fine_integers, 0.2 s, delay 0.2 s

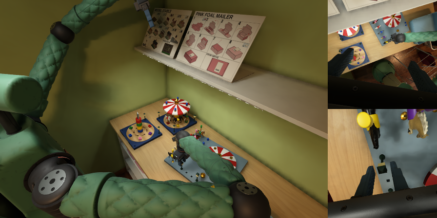R 642 -311 87, 0 0 -100, 100 -6 0, 32. L 741 -32 834, 12 -33 -94, -71 -69 15, 110. Base. Camera 88 -685 968, 60 55 -58, 66 -75 -4
64220,-31115,8706,-22904,-21486,9,3165,74078,-3161,83419,26466,-10735,3518,11000,0,0,0

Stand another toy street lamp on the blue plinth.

64199,-31093,8051,-22902,-21486,-4,3165,73983,-3126,83390,26454,-10729,3520,11000,1,-1,1
